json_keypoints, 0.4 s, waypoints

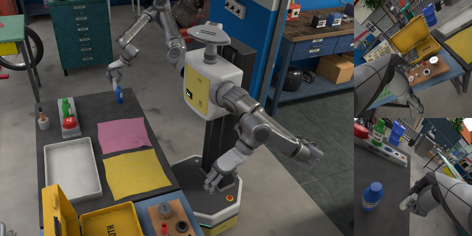R 373 -516 95, 3 -2 -100, 87 -49 4, 19, tips 16 33 134, 25 68 136, 7 68 135, -11 62 132. L 380 556 246, 0 0 -100, -100 0 0, 104, tips 9 10 133, 25 -112 135, 6 -113 135, -11 -113 131. Base. Camera 930 1114 1108, -42 -67 -61, -86 51 3
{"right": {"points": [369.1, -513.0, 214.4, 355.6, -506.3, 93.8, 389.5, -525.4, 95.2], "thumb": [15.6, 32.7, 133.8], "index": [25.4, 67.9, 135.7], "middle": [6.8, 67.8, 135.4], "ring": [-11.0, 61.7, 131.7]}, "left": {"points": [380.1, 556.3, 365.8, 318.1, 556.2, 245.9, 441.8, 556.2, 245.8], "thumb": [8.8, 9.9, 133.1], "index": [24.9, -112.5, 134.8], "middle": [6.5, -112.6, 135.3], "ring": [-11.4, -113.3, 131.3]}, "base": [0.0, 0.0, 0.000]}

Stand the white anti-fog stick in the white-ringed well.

{"right": {"points": [528.8, -501.7, 230.8, 521.4, -499.1, 110.4, 544.5, -507.2, 111.3], "thumb": [16.6, 48.6, 128.8], "index": [23.7, 56.9, 132.4], "middle": [6.6, 62.6, 133.4], "ring": [-11.1, 62.0, 131.7]}, "left": {"points": [381.3, 555.6, 365.7, 319.3, 555.5, 245.8, 443.0, 555.5, 245.7]}}
